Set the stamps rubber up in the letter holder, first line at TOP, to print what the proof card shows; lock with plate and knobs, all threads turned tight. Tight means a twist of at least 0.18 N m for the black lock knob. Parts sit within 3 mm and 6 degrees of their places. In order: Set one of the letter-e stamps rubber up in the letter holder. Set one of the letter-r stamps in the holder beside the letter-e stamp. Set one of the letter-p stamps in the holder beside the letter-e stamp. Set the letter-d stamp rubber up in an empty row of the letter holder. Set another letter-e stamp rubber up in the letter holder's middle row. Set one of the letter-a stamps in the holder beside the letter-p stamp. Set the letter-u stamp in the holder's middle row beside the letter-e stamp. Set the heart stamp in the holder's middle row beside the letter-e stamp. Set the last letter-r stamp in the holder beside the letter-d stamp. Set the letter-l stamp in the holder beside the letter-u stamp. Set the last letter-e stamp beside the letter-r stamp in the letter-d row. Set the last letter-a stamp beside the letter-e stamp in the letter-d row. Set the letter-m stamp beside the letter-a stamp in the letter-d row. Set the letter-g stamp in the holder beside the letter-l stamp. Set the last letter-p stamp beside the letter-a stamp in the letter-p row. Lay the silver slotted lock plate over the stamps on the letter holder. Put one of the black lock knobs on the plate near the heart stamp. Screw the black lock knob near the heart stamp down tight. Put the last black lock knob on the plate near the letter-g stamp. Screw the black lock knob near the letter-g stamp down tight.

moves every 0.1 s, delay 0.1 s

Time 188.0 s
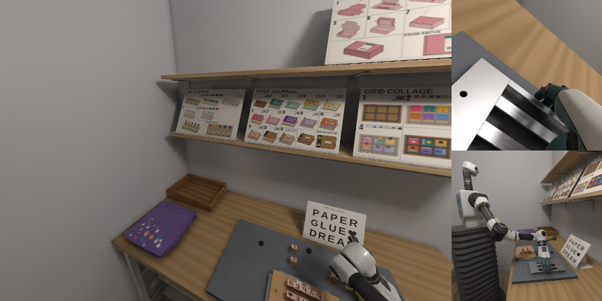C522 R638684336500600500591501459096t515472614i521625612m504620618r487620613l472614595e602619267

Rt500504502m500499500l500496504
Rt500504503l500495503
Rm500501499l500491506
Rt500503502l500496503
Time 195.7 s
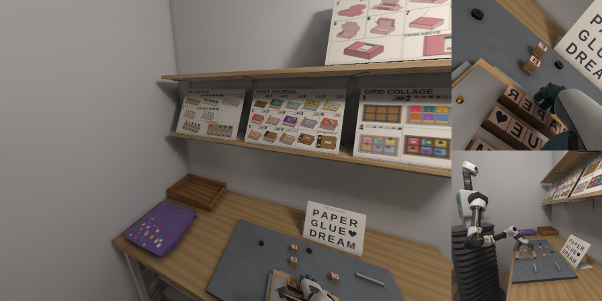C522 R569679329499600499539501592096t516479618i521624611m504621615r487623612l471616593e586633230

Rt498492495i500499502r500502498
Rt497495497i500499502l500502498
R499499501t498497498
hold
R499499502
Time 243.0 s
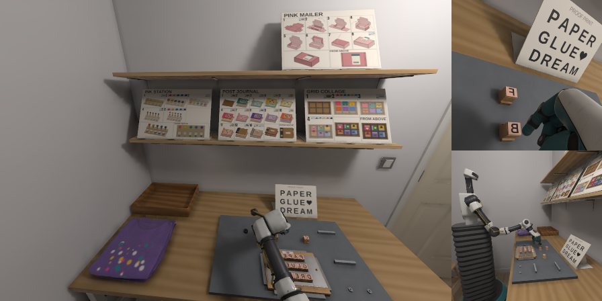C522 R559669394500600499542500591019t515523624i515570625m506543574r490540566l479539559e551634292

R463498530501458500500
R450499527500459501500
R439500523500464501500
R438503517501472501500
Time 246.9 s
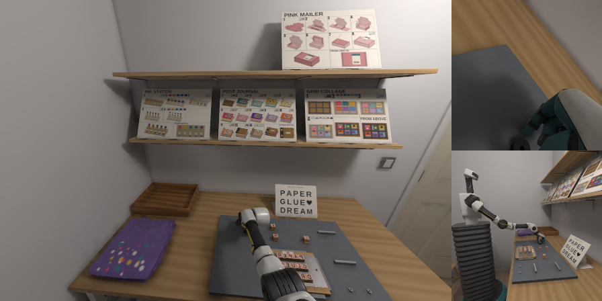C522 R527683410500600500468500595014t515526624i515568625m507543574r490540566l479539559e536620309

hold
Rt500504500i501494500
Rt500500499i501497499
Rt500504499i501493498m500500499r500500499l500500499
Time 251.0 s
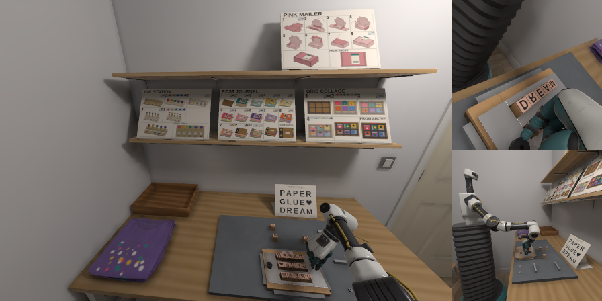C522 R596674358500600499407499464010t517529624i515563625m507545564r490543557l478541552e588611299

R500502496
R500503497
R499503498
R498503498t499506498
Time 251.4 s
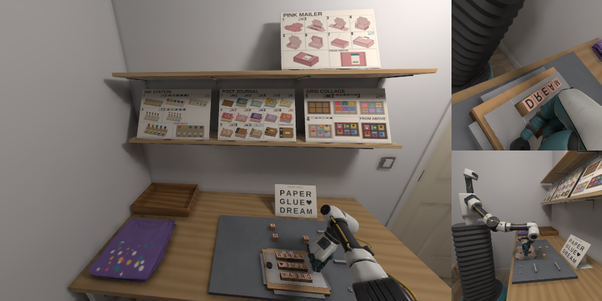C522 R597676358500600499407499464010t517530624i515563625m507545564r490543557l478541552e587611299

R498497498
hold
hold
hold
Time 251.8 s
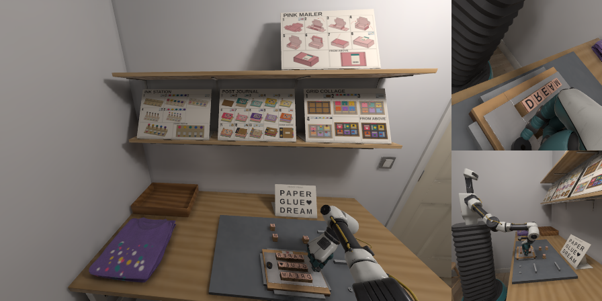C522 R596675357500600499407499464010t515529624i515563625m507545564r490543557l478541552e587611299

hold
hold
R499493499501500500500
R499489499
R497489500
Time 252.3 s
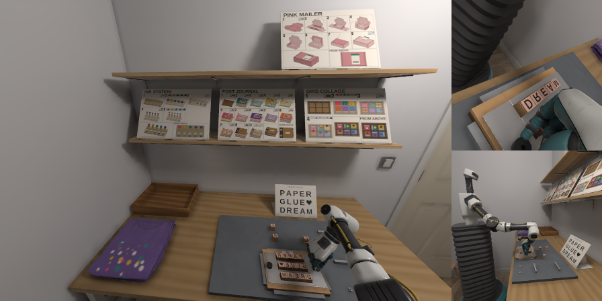C522 R597674358500600500407500464010t515529624i515563625m507545564r490543557l478541552e589611298

R494492502
R493494504
R494494504
R496495502
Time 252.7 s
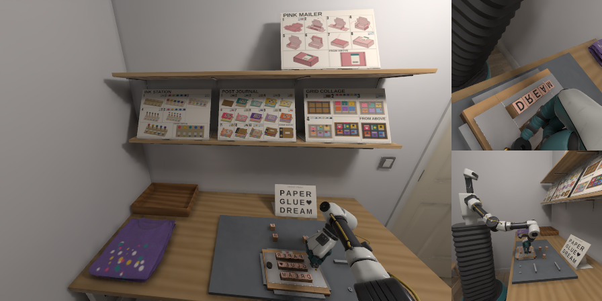C522 R594671360500600500407500464010t515529624i515563625m507545564r490543557l478541552e588611299

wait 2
R499498498
hold
R500500497
R501501496
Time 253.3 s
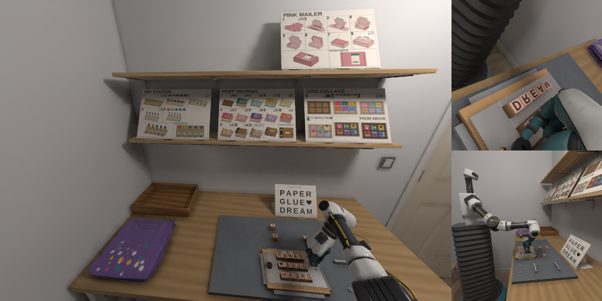C522 R594671360500600500407500464010t515529624i515563625m507545564r490543557l478541552e587611300

R502501495
R502501495
R502502495
R501502494
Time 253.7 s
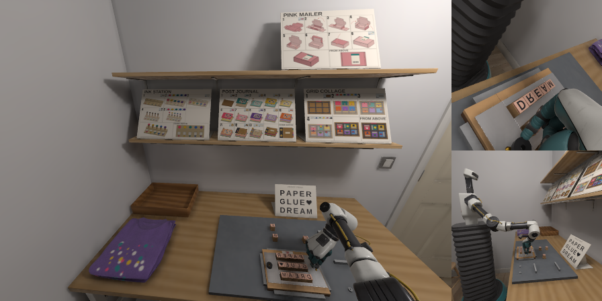C522 R596673359500600500407500464010t515529624i515563625m507545564r490543557l478541552e588611299

R501502494
R502502495
R501502497
R499503498
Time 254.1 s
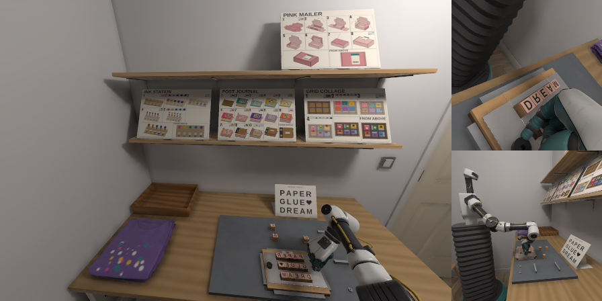C522 R597675357500600500407500464010t515529624i515563625m507545564r490543557l478541552e589612298

R498504498
R498503498
R498497498
R499496499
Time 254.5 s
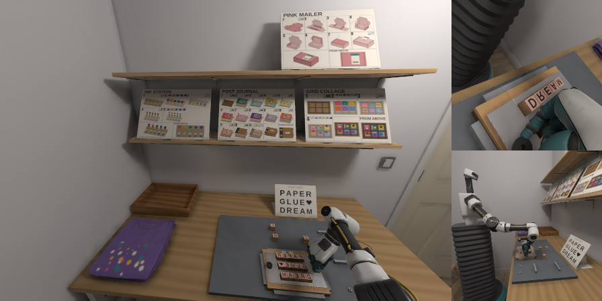C522 R597677357500600500407500464010t515529624i515563625m507545564r490543557l478541552e588612298

hold
hold
hold
hold
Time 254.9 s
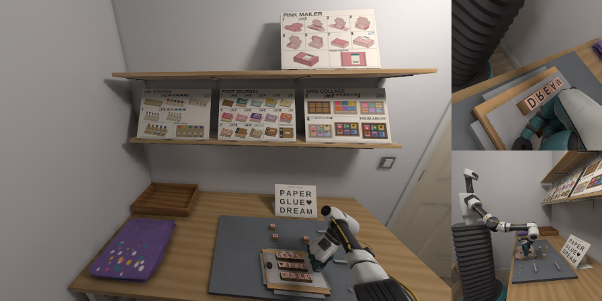C522 R597676357500600500407500464010t515529624i515563625m507545564r490543557l478541552e588612299

R499498499501521499500t501509498i501493498
R498499501501542500500t501513497i502488497
R499498499501548501500t501514496i502487496r500500499l500501500
R499498498501547501500m500500499l500501499
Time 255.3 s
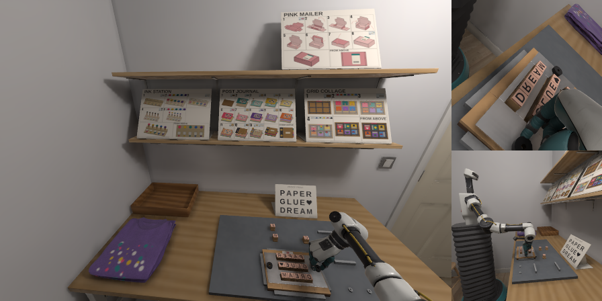C522 R597676358501600500401501511009t516530624i515563625m507545564r490543557l478541552e601611283

R498498498501544501500
R498498499501538501500
R498498500501533501500
R498499500501530501500
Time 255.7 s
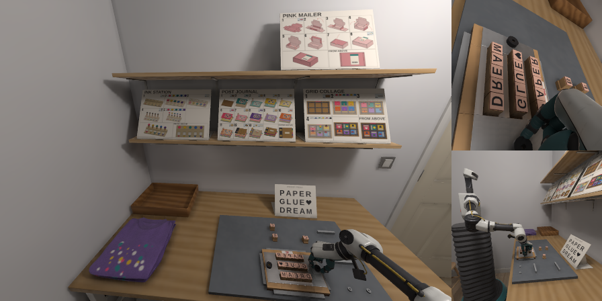C522 R597676358501600500423500564009t516530624i515563625m507545563r490543556l478542551e614600269

R498499500501529501500
R498499499501527500500
R498499499500526500500
R498499499500525500500
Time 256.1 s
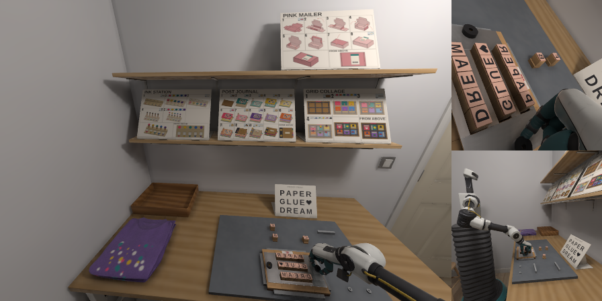C522 R597676358500600501454500589009t516530624i515563625m507545563r490543556l478542551e618596264

R498498500501525500500
R498498500501527500500
R498499500500531500500
R499499500500534500500
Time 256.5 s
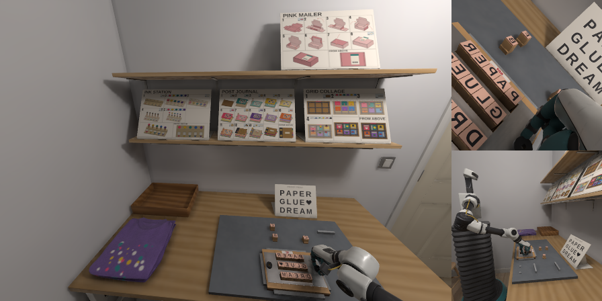C522 R596676358500600501493499600009t516530624i515563625m507545563r490543556l478542551e615603258

R499499500501538500500
R499499500501546500500
R499499500500554500500
R499499501500558500500
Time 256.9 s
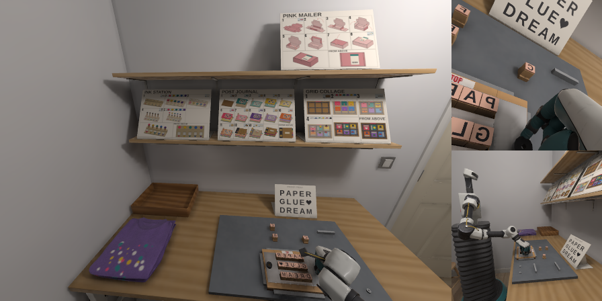C522 R596676358500600502548498588009t516530624i515563625m507545563r490543556l478542551e605618256

R498499501499559499500
R497500501499559500500
R497500501499559500500
R498499500499558500500
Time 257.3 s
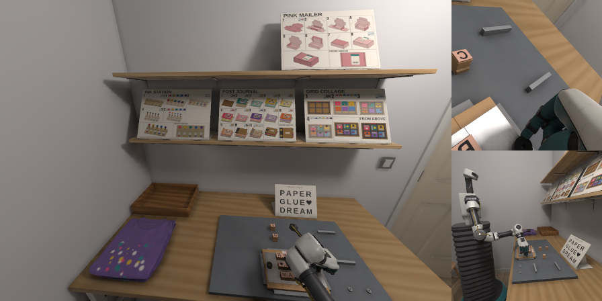C522 R597676358501600502600499509009t515530624i515563625m507545563r490543556l478542551e574637274

R498498500499553500500t501509498i502491498
R498497499499532500500t500503499i500497499
R499496499499506500500t500499500i500501500
R500496498499477500500t500497500i500503500
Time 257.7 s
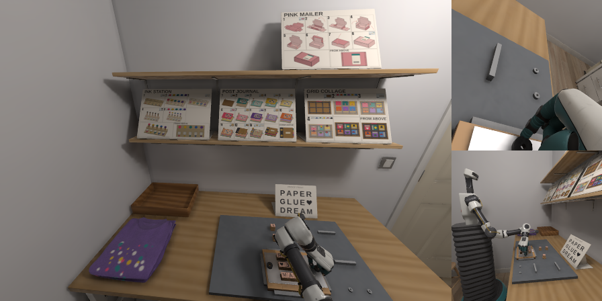C522 R596676357501600501593499463010t515529624i515564625m507545563r490543556l478542551e567634286

R500495498499455500500t500496500i500504500
R500496497500446499500
R500498498500445500500i500503500m500499503r500499502l500499501
R499499500500445500500i500502500m500500506r500499504l501497503
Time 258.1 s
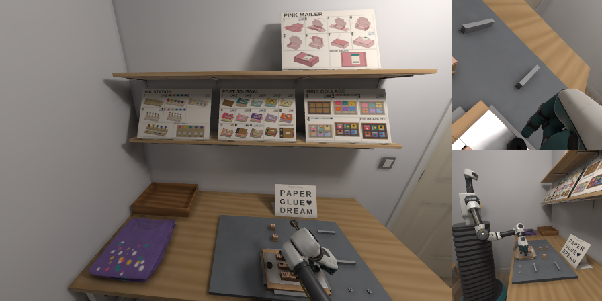C522 R597675358501600500594499534016t515526624i515568625m507544564r490542557l478542551e580636268

R499498501500445500500t500499501m500498507l500499504
R499498500500445500500m499500506r500499506l500499503
R498498500500445501500m499500502r500499505l500501504
R498499500500448501500t500499500m500500502r500499505l501499504
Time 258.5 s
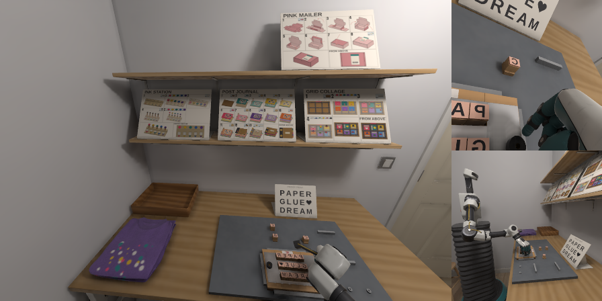C522 R597675358502600501539499592017t515524625i515570625m506543571r490541563l478540556e605618256

R498498500500452501500m500500502r500500502l501499504
R499498501500460501500r500500501
R499498502500469501500m500500502r500500501
R500498501500475501500
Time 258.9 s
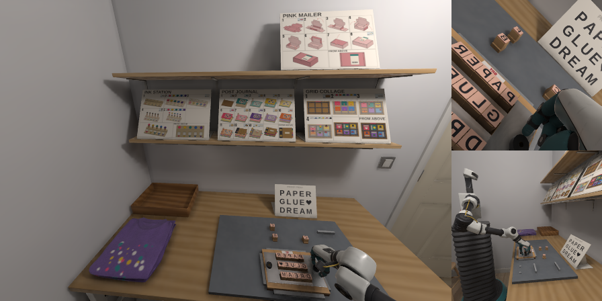C522 R596675358501600501480499598018t515524624i515570625m506543573r490540566l479539559e617599260

R500498500500477500500
R500497500500477500500m500501501
R500497500500476500500
R499498500500476500500
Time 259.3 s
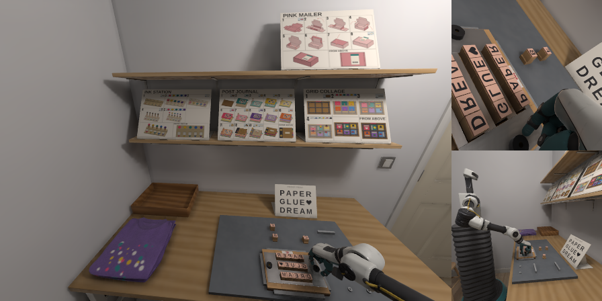C522 R597675358500600501452499588018t515524624i515570625m506543574r490540566l479539559e618594264

R498498500500475500500
R498498500499475500500
R498498500499470500500
R499498500500462500500
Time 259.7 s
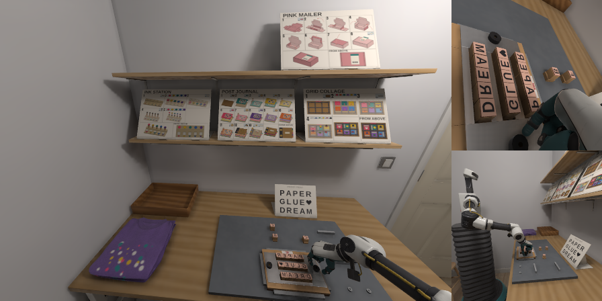C522 R597675358500600501419500559018t515524624i515570625m506544574r490540566l479539559e613601270

R499499500500457500500
R498500500500455499500
R498500499499454499500t500504500i500496500
R498500499499455498500t500505500i500495500
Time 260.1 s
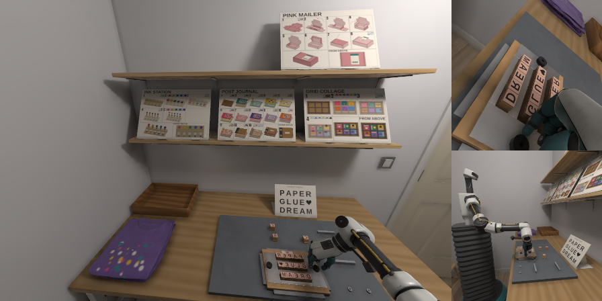C522 R597675358499600502400499497017t515524624i515569626m506544574r490540566l479539560e598612288

R498500499499456498500t500505500i500495500
R498499498498463499500t500505500i500499500
R498498497498478499500t500504500
Rt500504500
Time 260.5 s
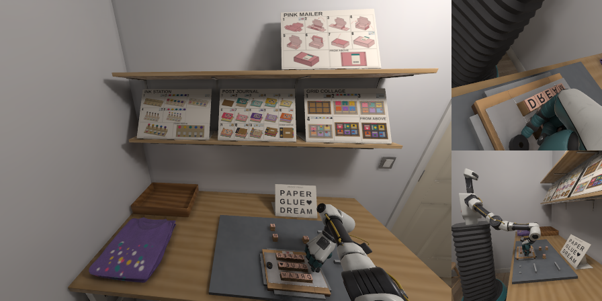C522 R596676358498600500414498448011t515530625i515567626m506544574r490540566l479539560e582609305

Rt500503499i500494499
Rt501507498i501490498m500500497r500500497l500501498
Rt501505498i501491498l501500497
R499498497500502499500t502507498i501490498m500500497r500500497l501500497
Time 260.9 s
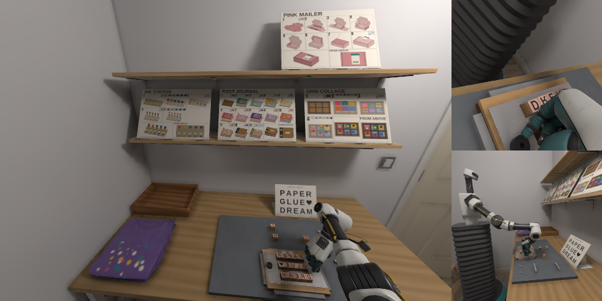C522 R596676358499600500415499448009t514531624i515566626m507544572r490540564l479539558e581609306

R500498498500515499500t502509498i501489497m500500497r500500497l501500497
R501498497501532499500m500500497r500500497
R501498497501543499500t502511497i502488497m500500497r500500497l500500498
R501498496501547500500t502511497i502486496m500500497r500500497l500500498
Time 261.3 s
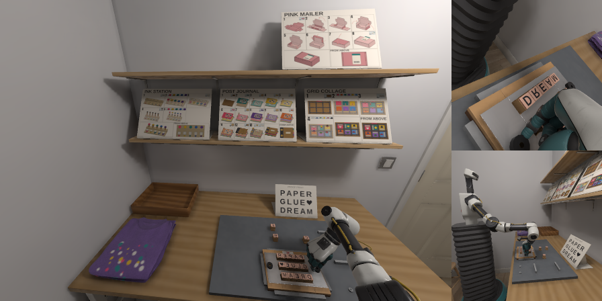C522 R597676358501600500401501485008t513531624i515565626m507544569r490540561l479539555e594613292

R501498497501548501500t503513496i502485495m500500497l500500498
R500498498501546501500t504513496i503484495m500500497r500501497l500501498
R500498498501546501500m500500497
R499498498501541501500m500500497l500501499
